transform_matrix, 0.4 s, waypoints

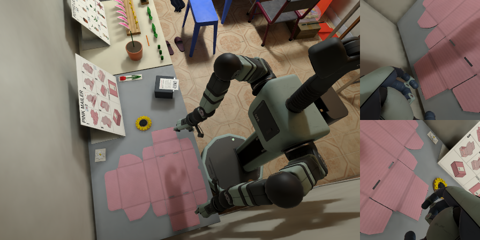R 421 -138 120, -19 6 -98, 92 -32 -20, 28, tips 13 11 91, 13 68 92, 5 36 63, -8 34 56. L 435 241 120, -20 -5 -98, -95 -25 20, 28, tips 13 -11 91, 13 -68 91, 5 -36 63, -8 -34 55. Base. Camera 600 227 1161, -15 -38 -91, -96 29 4
right matrix: 0.330 0.924 -0.193 0.421 0.944 -0.324 0.064 -0.138 -0.003 -0.203 -0.979 0.120; gripper: 0.028; thumb: 0.013 0.011 0.091; index: 0.013 0.068 0.092; middle: 0.005 0.036 0.063; ring: -0.008 0.034 0.056
left matrix: 0.250 -0.948 -0.199 0.435 -0.968 -0.246 -0.047 0.241 -0.004 0.204 -0.979 0.120; gripper: 0.028; thumb: 0.013 -0.011 0.091; index: 0.013 -0.068 0.091; middle: 0.005 -0.036 0.063; ring: -0.008 -0.034 0.055
base: 0.000 0.000 0.000

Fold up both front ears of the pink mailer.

right matrix: 0.406 0.895 -0.184 0.402 0.914 -0.396 0.086 -0.132 0.004 -0.203 -0.979 0.074; gripper: 0.029; middle: 0.005 0.037 0.062; ring: -0.009 0.034 0.055
left matrix: 0.335 -0.923 -0.192 0.415 -0.942 -0.327 -0.070 0.237 0.002 0.204 -0.979 0.072; gripper: 0.030; index: 0.013 -0.068 0.092; middle: 0.005 -0.037 0.062
